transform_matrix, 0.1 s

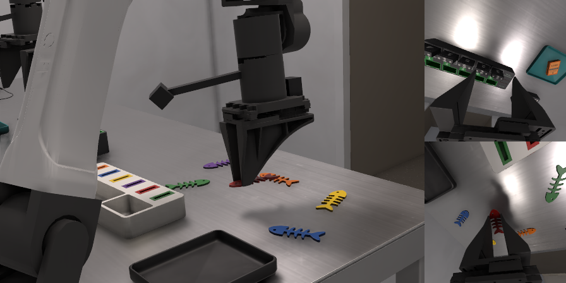R 390 -250 44, -5 -10 -99, 40 91 -11, 21. L 397 297 122, -1 4 -100, -2 100 4, 75. Camera -116 -683 292, 70 66 -29, 67 -74 -8
right matrix: -0.915 0.401 -0.047 0.390 0.404 0.909 -0.101 -0.250 0.002 -0.111 -0.994 0.044; gripper: 0.021
left matrix: -1.000 -0.016 -0.009 0.397 -0.016 0.999 0.035 0.297 0.008 0.035 -0.999 0.122; gripper: 0.075

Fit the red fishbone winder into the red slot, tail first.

right matrix: -0.991 0.121 -0.062 0.380 0.130 0.978 -0.165 -0.250 0.041 -0.171 -0.984 0.056; gripper: 0.020
